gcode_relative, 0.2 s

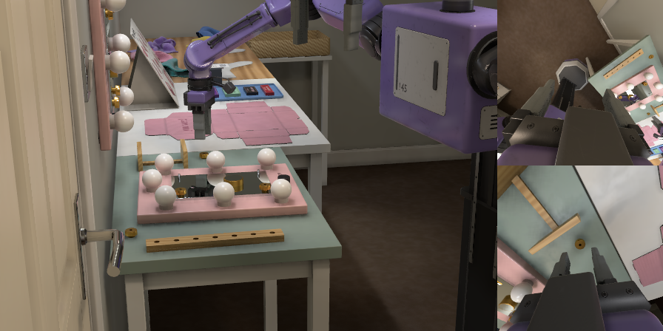R 394 -668 75, -1 0 -100, -56 -83 0, 43. L 420 179 454, 0 0 -100, 46 -89 0, 94. Base. Camera 968 1364 662, -31 -90 -31, -94 33 -2

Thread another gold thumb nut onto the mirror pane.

G4 P0
